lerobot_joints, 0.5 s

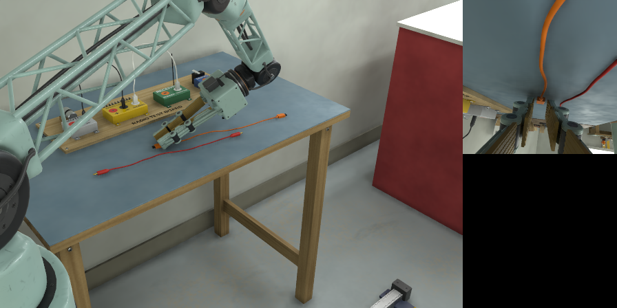R joints -24 76 61 33 98 24, 643 477 27, -86 20 -46, -23 -97 0, 23. Torso joints 222. Camera -51 -632 783, 55 65 -53, 77 -64 0
{"j1.pos": -24.3, "j2.pos": 76.3, "j3.pos": 61.2, "j4.pos": 33.0, "j5.pos": 97.7, "j6.pos": 24.3, "grip.pos": 13, "t1.pos": 221.5}

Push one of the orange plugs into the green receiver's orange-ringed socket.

{"j1.pos": -24.4, "j2.pos": 76.5, "j3.pos": 60.9, "j4.pos": 32.8, "j5.pos": 97.8, "j6.pos": 24.3, "grip.pos": 0, "t1.pos": 221.5}
